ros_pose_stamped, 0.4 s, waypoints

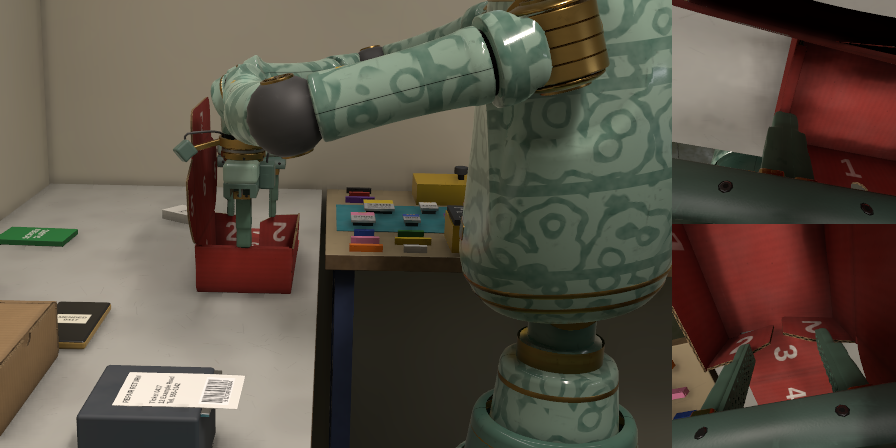R 496 -192 878, 1 0 -100, 99 11 1, 58. L 469 16 883, -1 -1 -100, 10 -100 1, 0. Base. Camera 205 1373 1260, 9 -96 -25, -99 -10 2
right_pose: {position: {x: 0.4959, y: -0.1918, z: 0.8776}, orientation: {x: 0.666, y: 0.746, z: 0.002, w: 0.004}}
right_gripper: {position: 0.0580}
left_pose: {position: {x: 0.4688, y: 0.0156, z: 0.8834}, orientation: {x: 0.999, y: 0.048, z: -0.003, w: 0.004}}
left_gripper: {position: 0.0000}
base: {forward: 0.0000, left: 0.0000, turn_left: 0.000}

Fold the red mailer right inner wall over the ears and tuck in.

right_pose: {position: {x: 0.4930, y: -0.1998, z: 0.8827}, orientation: {x: 0.668, y: 0.745, z: 0.001, w: 0.003}}
right_gripper: {position: 0.0591}
left_pose: {position: {x: 0.4690, y: 0.0159, z: 0.8678}, orientation: {x: 0.999, y: 0.048, z: -0.002, w: 0.000}}
base: {forward: 0.0001, left: -0.0001, turn_left: 0.000}
